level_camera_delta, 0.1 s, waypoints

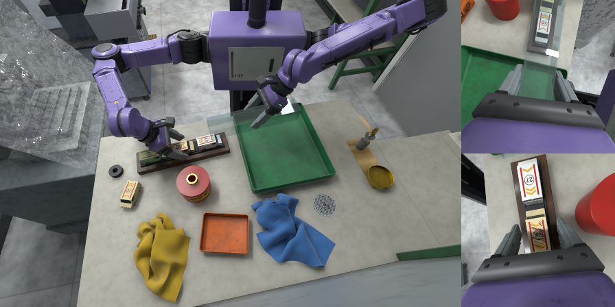R -188 628 389, 51 85 14, 26 0 -96, 72. L 58 552 456, -57 81 -16, -26 0 96, 62. Base. Camera 683, -2 87 50, 100 2 0

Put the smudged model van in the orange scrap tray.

R500500500500500500463 L500500500500499501490 B500500499
